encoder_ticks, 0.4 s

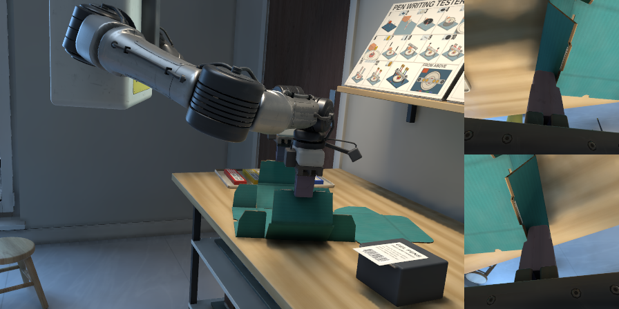R joints 71 45 -86 107 76 -82 59, 489 -191 135, 0 6 -100, 6 -100 -6, 0. L joints 49 32 -59 109 61 -102 67, 469 127 134, 0 -6 -100, 6 -100 6, 0. Torso joints 361. Base. Camera 336 -1218 422, -1 98 -21, 100 2 6
2852,2555,1069,3263,2912,1119,2717,0,2609,2411,1375,3289,2738,883,2813,0,361,0,0,2048

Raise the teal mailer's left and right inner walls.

2817,2451,1085,3239,2903,1175,2785,0,2596,2290,1367,3221,2705,944,2842,0,362,0,0,2048
